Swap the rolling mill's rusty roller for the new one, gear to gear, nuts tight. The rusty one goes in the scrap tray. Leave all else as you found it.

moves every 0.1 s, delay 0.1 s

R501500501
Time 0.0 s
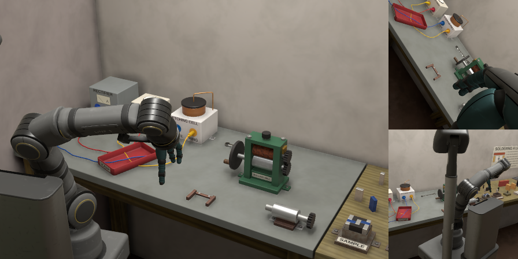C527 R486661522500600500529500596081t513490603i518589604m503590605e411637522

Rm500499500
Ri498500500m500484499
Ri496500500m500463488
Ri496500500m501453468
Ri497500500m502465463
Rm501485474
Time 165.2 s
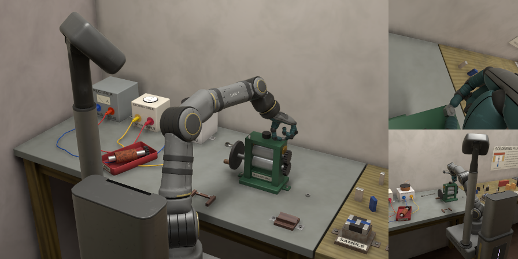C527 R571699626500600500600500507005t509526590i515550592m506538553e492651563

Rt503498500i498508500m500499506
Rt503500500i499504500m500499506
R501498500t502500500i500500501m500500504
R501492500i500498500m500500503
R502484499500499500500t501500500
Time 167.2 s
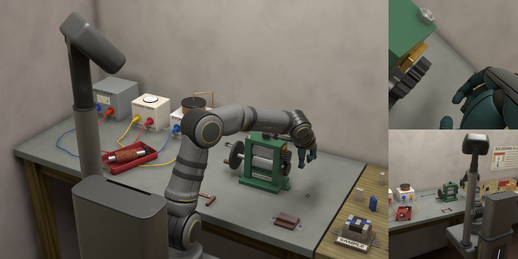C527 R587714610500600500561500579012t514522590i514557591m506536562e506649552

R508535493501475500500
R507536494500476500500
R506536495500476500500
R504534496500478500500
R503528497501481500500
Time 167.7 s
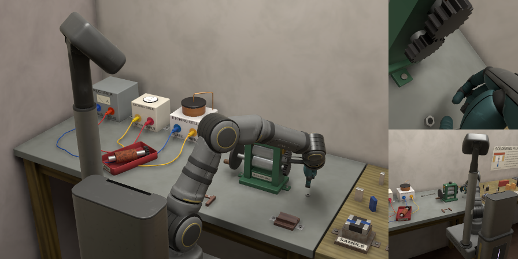C527 R590729607500600500531500595012t514522590i514557591m506536562e516653554

R501519498501487500500
hold
hold
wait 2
R500505501499498500500
R500510502499497500500
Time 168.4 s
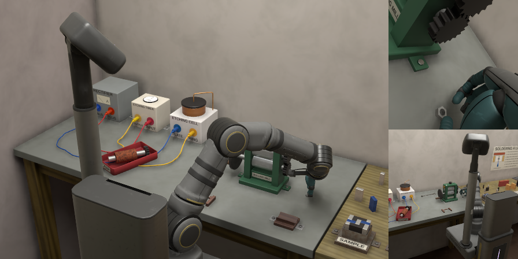C527 R591735607500600501517499599012t514522590i514557591m506536562e522657555

R500513502
R500512501500498500500t500502500i500497500
R500509500t501504500i501495500
hold
R500503500t500503500i500495500
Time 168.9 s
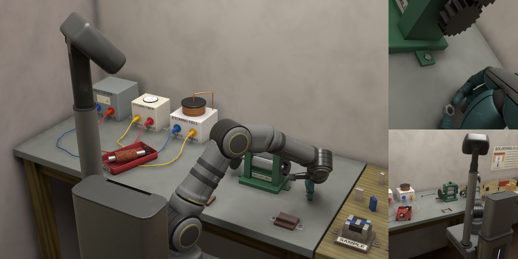C527 R591739607500600500514500599009t514524590i515554592m506536562e524659556

Rt500502500i500495500
Rt500502500
Rt500498500i500500501
Rt500501499i500499499m500500499
Ri500498499m500500497
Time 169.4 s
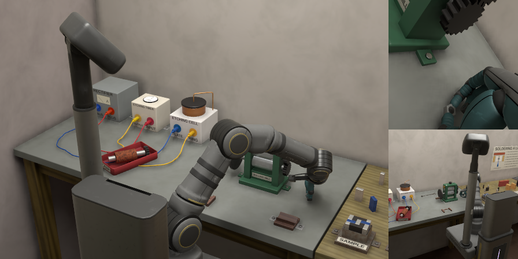C527 R591739607500600500514500599004t515526591i515549591m506536562e524659556

R500499500t500504499i500497499
R500496500m500500497
R500490500i501497499m500500497
R500483500500499500500i501496499
R500473501500497500500t501503499m500500497
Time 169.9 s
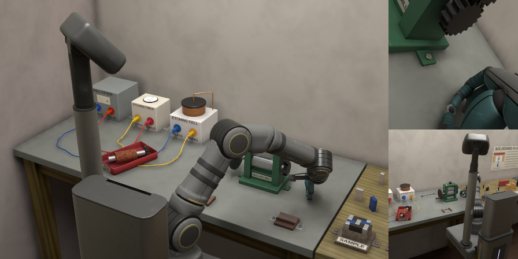C527 R590739607500600500514500599003t514527590i515549591m506536558e524659555

R498462501500495500500t501504499
R496451503500493500500
R492440504500491500500i500496498m500501499
R487435507500490500500
R483432509500489500500
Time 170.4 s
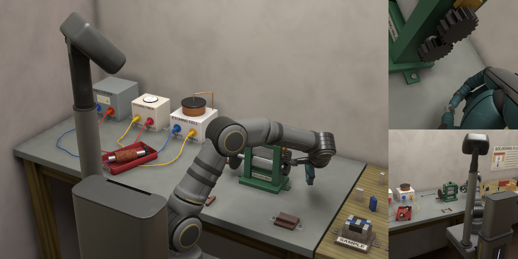C527 R590725608500600500508500600003t515527591i516548592m506536555e521656553

R477434512500489500500
R471436515500489500500
R465441519500490500500
R459447522500490500500
R452457525500490501500
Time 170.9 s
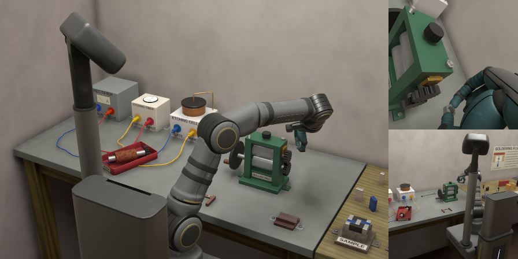C527 R580696613501600500492500600003t515527591i515548592m506537554e515652552

R446469528500489501500
R441483531500489501500
R440498532500489500500
R445512530500490500500
R455524524500491500500
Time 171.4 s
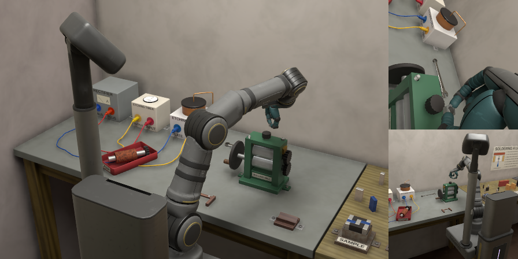C527 R558684624500600500477500597003t515527591i515548592m506537554e507649551

R469528516500493501500
R483527509
R493520504500497500500
R498512501500499500500
hold
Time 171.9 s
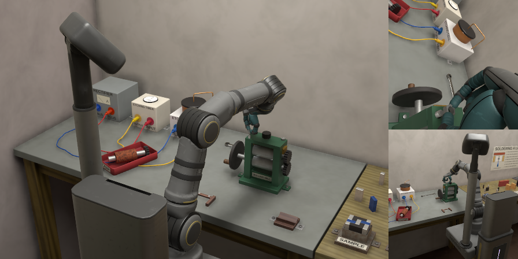C527 R545694631500600500468500595003t515527591i515548592m506537554e503648550

hold
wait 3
R501501501
R501502501
R501503501
R500503500
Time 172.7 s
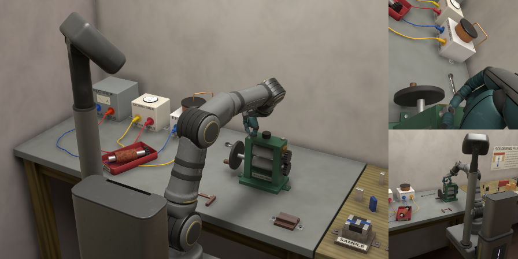C527 R545696631500600500468500595003t515527591i515548592m506537554e504648550

R500504500
hold
R501503500
hold
hold
